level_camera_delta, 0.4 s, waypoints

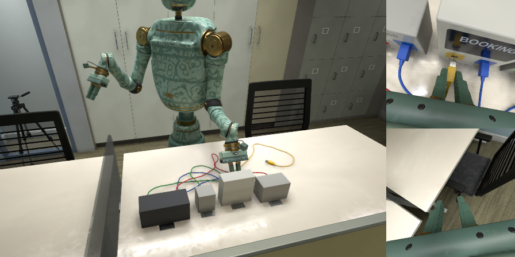R -529 411 1095, -39 77 -51, -80 -1 60, 27. L 180 640 726, 12 83 -55, -98 0 -22, 14. Base. Camera 685, 0 48 88, 100 0 0

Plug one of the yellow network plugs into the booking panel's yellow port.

R500500499500500499500 L500500500500500500486 B500500500
